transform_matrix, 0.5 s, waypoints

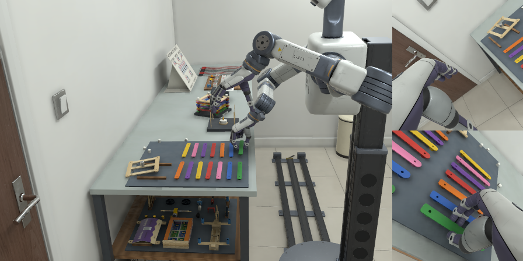R 400 -69 33, 0 0 -100, 100 9 0, 15, tips 15 31 124, 24 62 125, 7 61 125, -10 41 63, -21 39 57. L 374 388 368, 0 0 -100, -100 0 0, 96, tips 15 12 123, 21 -106 124, 4 -106 125, -13 -107 122, -28 -104 102. Base. Camera 236 1556 761, 20 -91 -37, -98 -20 -6
right matrix: -0.089 0.996 0.000 0.400 0.996 0.089 0.002 -0.069 0.002 0.000 -1.000 0.033; gripper: 0.015; thumb: 0.015 0.031 0.124; index: 0.024 0.062 0.125; middle: 0.007 0.061 0.125; ring: -0.010 0.041 0.063; little: -0.021 0.039 0.057
left matrix: 0.001 -1.000 0.000 0.374 -1.000 -0.001 -0.001 0.388 0.001 0.000 -1.000 0.368; gripper: 0.096; thumb: 0.015 0.012 0.123; index: 0.021 -0.106 0.124; middle: 0.004 -0.106 0.125; ring: -0.013 -0.107 0.122; little: -0.028 -0.104 0.102
base: 0.000 0.000 0.000

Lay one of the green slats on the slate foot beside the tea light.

right matrix: -0.089 0.996 0.000 0.415 0.996 0.089 0.002 -0.139 0.002 0.001 -1.000 0.098; gripper: 0.001; thumb: 0.015 0.034 0.123; index: 0.023 0.061 0.125; middle: 0.007 0.059 0.124
